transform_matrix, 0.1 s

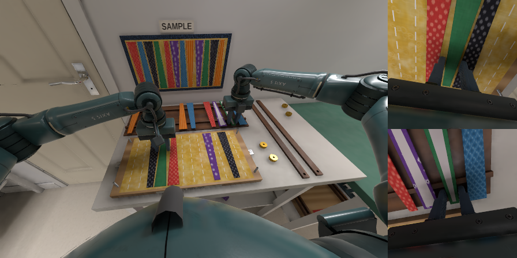R 528 -249 23, 0 0 -100, -3 -100 0, 24. L 409 62 33, 0 0 -100, 4 100 0, 30. Base. Head -8 45. Camera 110 -11 415, 70 -10 -71, -14 -99 0
right matrix: 1.000 -0.026 -0.001 0.528 -0.026 -1.000 0.000 -0.249 -0.001 0.000 -1.000 0.023; gripper: 0.024
left matrix: -0.999 0.036 0.000 0.409 0.036 0.999 0.000 0.062 0.000 0.000 -1.000 0.033; gripper: 0.030
base: 0.000 0.000 0.000
head: -0.140 0.784

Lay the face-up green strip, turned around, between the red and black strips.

right matrix: 1.000 -0.026 0.000 0.528 -0.026 -1.000 0.000 -0.249 0.000 0.000 -1.000 0.024; gripper: 0.017
left matrix: -0.999 0.037 0.002 0.410 0.037 0.999 -0.001 0.062 -0.002 -0.001 -1.000 0.033; gripper: 0.039
